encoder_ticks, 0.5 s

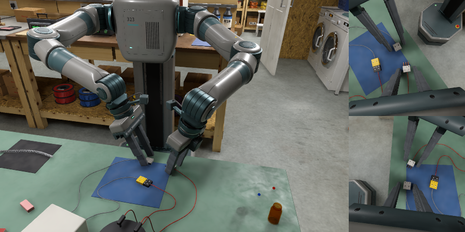R joints 89 8 -102 73 -81 54 -15, 694 117 19, 8 40 -91, 98 -21 0, 40. L joints 83 30 -89 61 103 -85 -91, 723 212 18, -16 -26 -95, -86 51 0, 40. Torso joints 633. Camera 1351 277 575, -86 -9 -51, -11 99 1
3057,2143,882,2883,1121,2664,1875,40,2990,2387,1040,2743,3219,1080,1012,40,633

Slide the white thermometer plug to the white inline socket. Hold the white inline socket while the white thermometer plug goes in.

3056,2143,882,2883,1122,2664,1873,0,2990,2387,1040,2745,3220,1079,1014,0,633
